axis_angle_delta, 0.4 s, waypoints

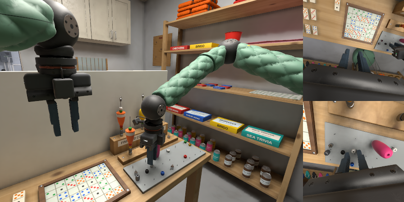R 593 141 48, 0 0 -100, 46 -89 0, 22. L 568 410 257, 0 0 -100, 5 -100 0, 24. Camera 215 438 401, 77 -58 -25, -60 -80 3

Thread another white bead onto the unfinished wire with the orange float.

right position: 0.0 0.0 -2.4; rotation: 0.84 -0.18 -0.52 0.4
left position: 0.0 0.0 0.0; rotation: 0.91 0.41 -0.01 0.4
